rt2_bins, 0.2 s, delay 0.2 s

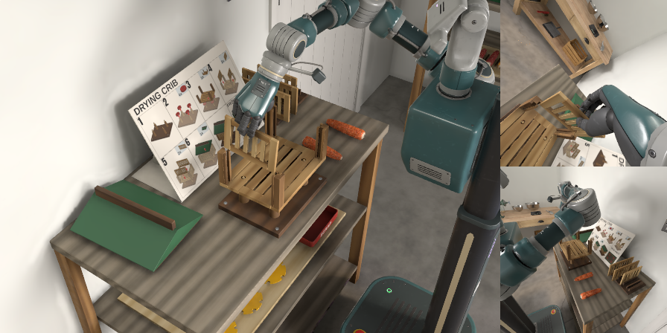R 411 313 1140, 25 1 -97, -11 99 -2, 4, tips 16 39 124, 21 58 124, 4 57 122, -10 40 66, -22 39 60. Base. Camera -251 1228 2063, 43 -59 -68, -81 -58 -2

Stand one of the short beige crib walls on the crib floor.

0 128 128 124 128 128 128 255 128 128 128 128 128 128 128 128 128 128 128 128 128 128 128 128 128 128
